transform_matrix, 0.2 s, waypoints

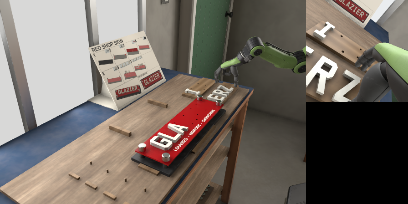R 543 -395 66, 0 0 -100, 64 -77 0, 81, tips 15 -1 125, 24 95 126, 6 94 125, -10 41 66. Base. Camera 1220 699 579, -24 -86 -45, -97 26 1
matrix: 0.766 0.643 -0.001 0.543 0.643 -0.766 0.002 -0.395 0.000 -0.002 -1.000 0.066; gripper: 0.081; thumb: 0.015 -0.001 0.125; index: 0.024 0.095 0.126; middle: 0.006 0.094 0.125; ring: -0.010 0.041 0.066
base: 0.000 0.000 0.000

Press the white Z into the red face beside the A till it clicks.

matrix: 0.747 0.664 0.000 0.543 0.664 -0.747 0.001 -0.396 0.001 -0.001 -1.000 0.042; thumb: 0.015 -0.002 0.124; index: 0.024 0.094 0.126
